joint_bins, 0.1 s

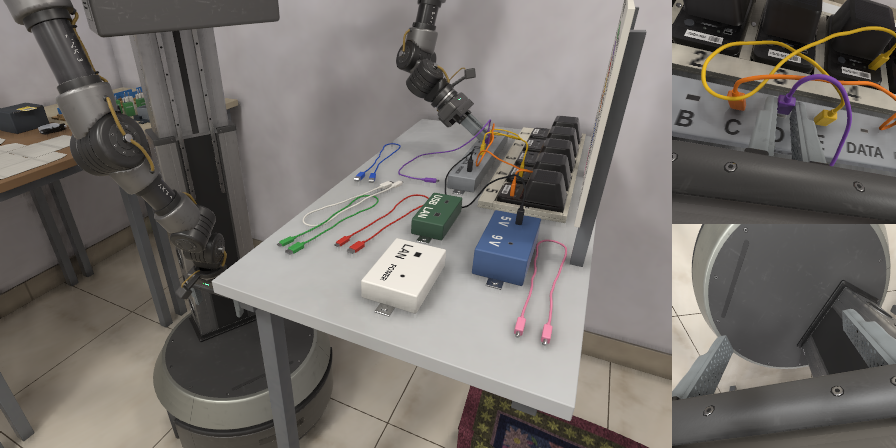R joints 21 -3 -123 38 -27 -16 8, 130 -71 506, -20 6 -98, -76 -64 11, 110. L joints 37 80 -125 105 56 -42 -88, 319 624 868, 68 39 -62, 49 -87 0, 15. Torso joints 856. Base. Camera 1084 -253 1239, -76 43 -48, 51 86 -4

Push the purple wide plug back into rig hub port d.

128 128 128 128 128 128 128 255 127 127 128 126 128 128 129 0 128 128 128 128
